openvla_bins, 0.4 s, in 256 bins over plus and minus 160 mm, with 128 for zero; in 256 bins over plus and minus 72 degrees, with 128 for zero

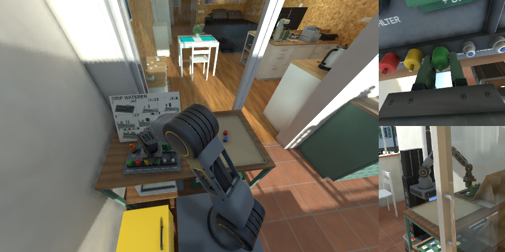R -186 188 688, 1 73 68, 100 -5 5, 27. Base. Head -7 47. Camera 693, 0 -68 -73

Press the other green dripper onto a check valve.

128 129 129 134 127 129 0 128 128 128 128 128
